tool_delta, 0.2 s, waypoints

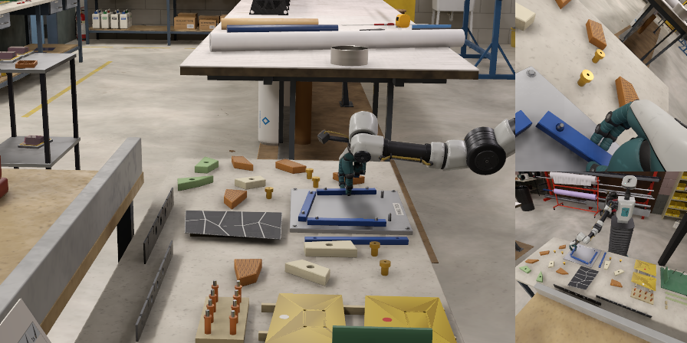R 253 666 2229, 0 100 0, -9 0 100, 19, tips 15 29 124, 24 64 125, 7 64 126, -10 43 56, -22 41 51. Base. Camera 1473, 0 27 96, 100 -1 0

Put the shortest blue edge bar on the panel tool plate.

R500500499500500500510t500496500i500504500m500506500r500499502l500499502 B500500500
